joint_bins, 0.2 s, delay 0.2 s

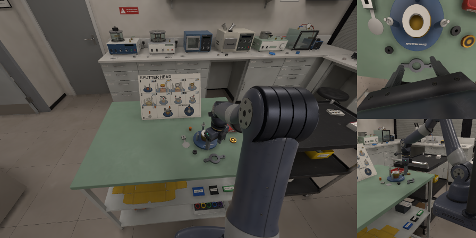R joints 1 32 88 0 60 -34, 505 -4 75, 0 0 -100, 55 -83 0, 71. Torso joints 474. Base. Head 3 40. Camera 26 157 649, 76 3 -65, 4 -100 0

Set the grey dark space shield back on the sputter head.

130 131 139 128 113 97 165 128 128 128 128 128 128
